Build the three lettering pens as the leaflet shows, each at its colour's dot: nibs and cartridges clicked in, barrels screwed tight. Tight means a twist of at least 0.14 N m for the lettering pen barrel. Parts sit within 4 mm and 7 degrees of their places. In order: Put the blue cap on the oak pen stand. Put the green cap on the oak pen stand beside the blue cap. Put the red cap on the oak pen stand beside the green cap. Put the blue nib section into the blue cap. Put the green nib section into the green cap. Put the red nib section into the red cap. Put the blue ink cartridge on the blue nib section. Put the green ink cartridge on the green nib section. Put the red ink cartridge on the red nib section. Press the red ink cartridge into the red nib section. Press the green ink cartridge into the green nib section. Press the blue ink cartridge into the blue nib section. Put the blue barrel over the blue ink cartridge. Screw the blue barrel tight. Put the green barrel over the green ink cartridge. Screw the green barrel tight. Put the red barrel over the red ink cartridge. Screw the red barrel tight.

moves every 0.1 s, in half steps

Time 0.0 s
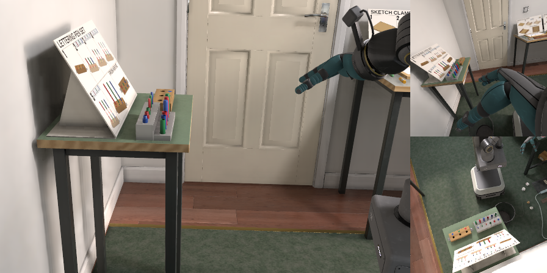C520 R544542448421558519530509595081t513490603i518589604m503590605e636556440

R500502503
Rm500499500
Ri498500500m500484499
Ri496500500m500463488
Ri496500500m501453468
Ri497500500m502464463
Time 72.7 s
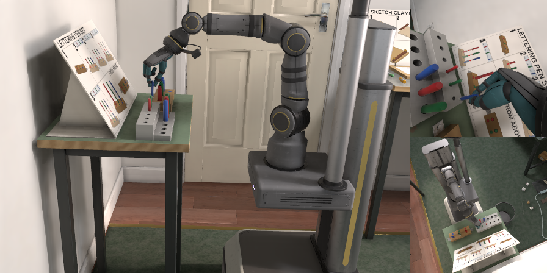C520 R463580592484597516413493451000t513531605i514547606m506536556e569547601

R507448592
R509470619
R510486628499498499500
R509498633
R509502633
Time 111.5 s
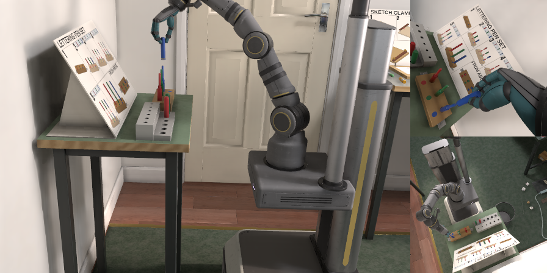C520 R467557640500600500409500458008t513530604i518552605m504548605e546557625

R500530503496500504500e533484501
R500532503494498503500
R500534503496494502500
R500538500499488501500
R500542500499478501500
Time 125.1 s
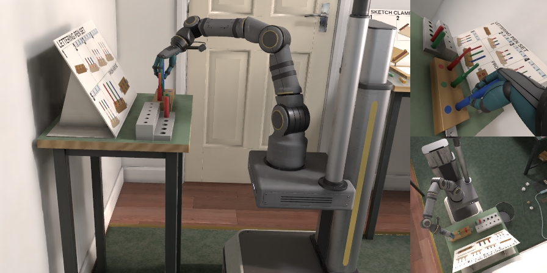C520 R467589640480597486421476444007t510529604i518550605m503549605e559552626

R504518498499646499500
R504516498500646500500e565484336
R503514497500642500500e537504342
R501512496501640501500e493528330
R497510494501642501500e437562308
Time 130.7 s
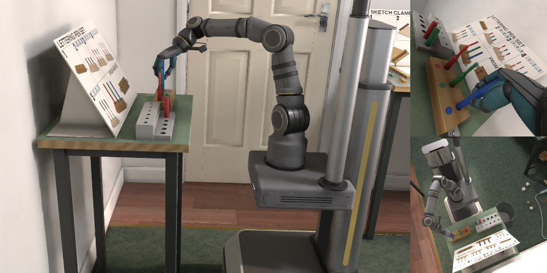C520 R467589640479597489416476451007t511530604i518550605m503548605e563550619

R504514498500646500500e565482336
R503512497499642501500e536504344
R501508496500640503500e494528332
R497508494500642503500e437562308
R493512496503634500500
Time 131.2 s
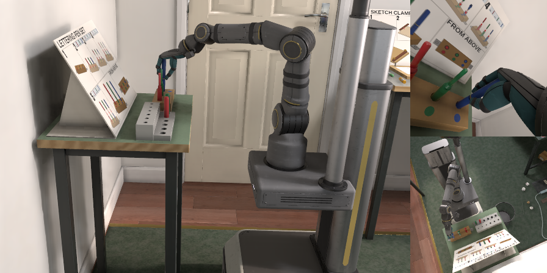C520 R468588640478597510414476546007t511530603i518551605m503549605e568550585

R492516500501618499500
R494512503
R499498504501512499500
R502488504501450499500
R503486506500400500500t501511497i499491497
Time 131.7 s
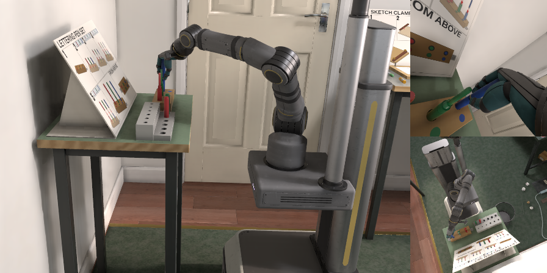C520 R467588640485597518438476575007t511530604i518550605m503549605e557559570

R503494508500374500500e606412673
R500510511500364500500e565440681
R496518513501360499500e511472665
R493512510500356500500
R493504507499354501500
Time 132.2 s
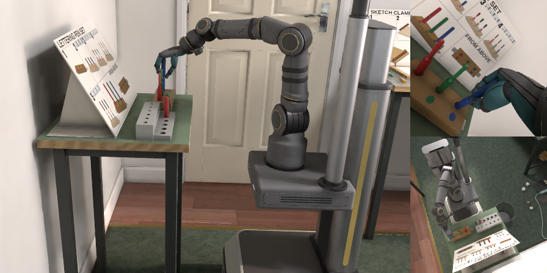C520 R467588641478598499403478494007t511530604i518550605m503549605e569547604

R494498506497352503500
R497500506497362503500
R499502507497380503500
R500504506499412501500
R499502504497450500500t502514495i500493498m500497498
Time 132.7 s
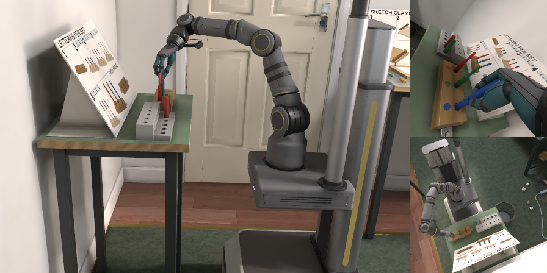C520 R467588641487597481446477419007t510529604i518549605m503548605e552558634

hold
R501500501
hold
hold
hold
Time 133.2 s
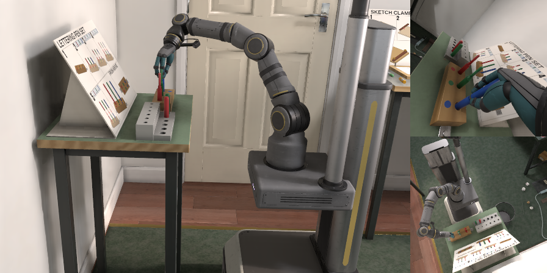C520 R467588641489597479454476415007t510530604i519550605m503549605e548561637

hold
R500500500
hold
R500500500
hold
Rt503512496m501495498
hold
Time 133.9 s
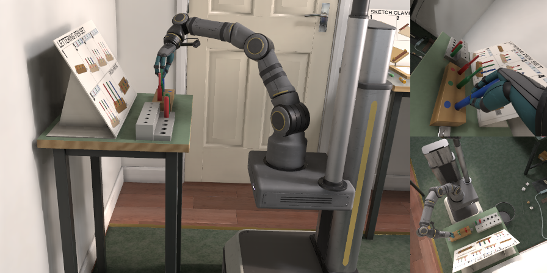C520 R467587641489597479454476415007t510530604i519550605m503549605e548561637

hold
hold
hold
R500512497500524500500
R501520496500554500500
R503520494500592500500
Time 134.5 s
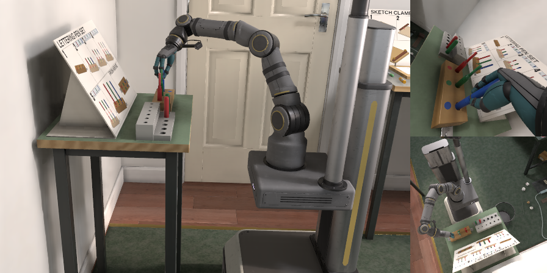C520 R467589641485597481440476424007t510530604i519549605m504549605e552558634

R504514496500620500500
R503514497500638500500
R503514497500646500500t505513496
R503514497500644500500e557488339
R501512496501640501500e526510342
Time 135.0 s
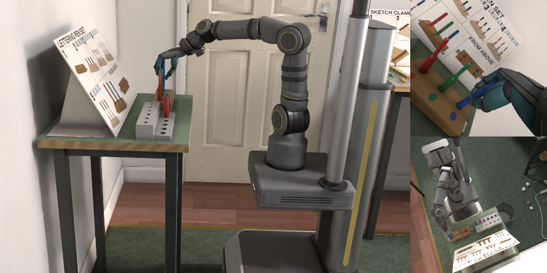C520 R468589640477597501403477506007t511530604i519550605m504549605e570547604

R498508496501640501500e476536325
R494510494501640501500e420574308
R491514497503628500500t503511496i498491496
R492516500501608499500
R493508502501552499500
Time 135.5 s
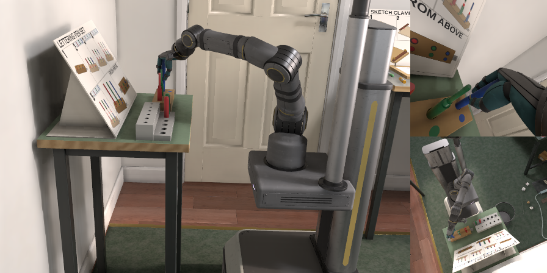C520 R467588640486597520444476579007t511530604i518550605m504549605e557560570

R497494503501492499500
R502488504500430500500
R504486504500390500500
R502498507500368500500e599416680
R499514510500362497500
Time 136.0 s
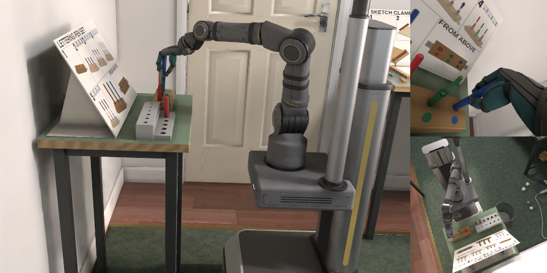C520 R468586640478597509410476536007t512530604i518550605m504549605e569550586

R495518511500358497500
R495510509500354500500
R493504507497352503500
R494500506497352503500e414550680
R496502507497366503500
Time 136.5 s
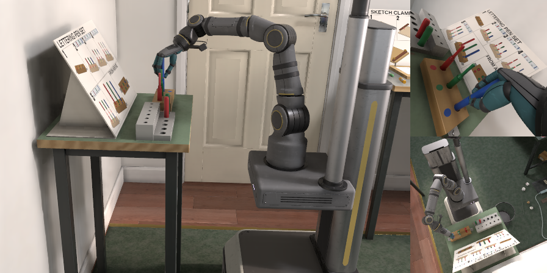C520 R467587640482597487422477441007t512529604i518550605m504548605e562550620

R497504506497388503500
R502512504496442502500t502513496i500492498m500497499
R501520501497502500500
R504518498500564500500
R504514496500608500500
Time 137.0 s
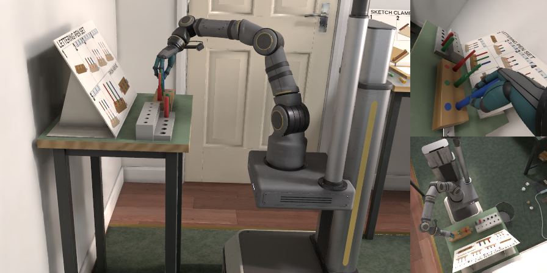C520 R467589641483597483433476430007t511529604i518549605m503548605e555556632

R504514496500634500500
R503514497500646500500
R504514498500646500500
R501512499500642500500e536504344
R500508497500640503500e493526333
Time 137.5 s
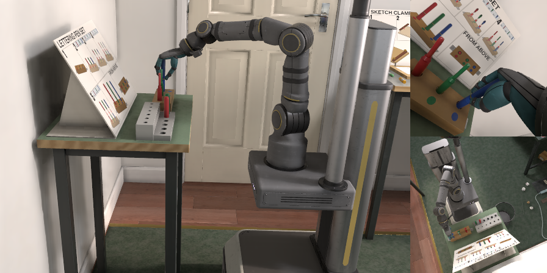C520 R468589640477597504405477519007t511530604i519550606m503549606e570547599

R496508496500642503500e436562309
R493512496501634501500
R491516497501618499500
R493512502501572499500
R497498503501512499500
